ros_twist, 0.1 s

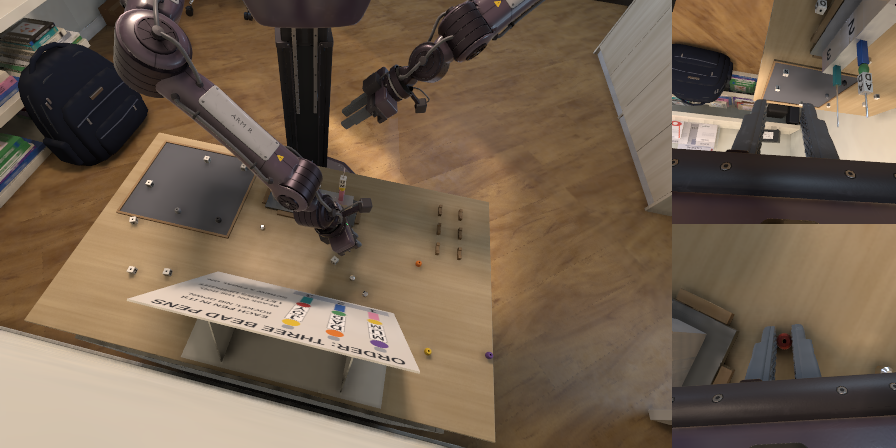R 479 80 77, -9 49 -87, 98 18 1, 14. L 253 78 269, -12 -70 -71, 99 -17 0, 32. Base. Camera 835 -51 786, -49 11 -86, 12 99 5

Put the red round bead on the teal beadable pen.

right_twist: {linear: {x: -0.004, y: 0.002, z: 0.026}, angular: {x: 0.00, y: 0.00, z: 0.00}}
right_gripper: {position: 0.000}
left_twist: {linear: {x: 0.000, y: 0.000, z: 0.000}, angular: {x: 0.00, y: 0.00, z: 0.00}}
left_gripper: {position: 0.032}
cmd_vel: {linear: {x: 0.000, y: 0.000}, angular: {z: 0.00}}
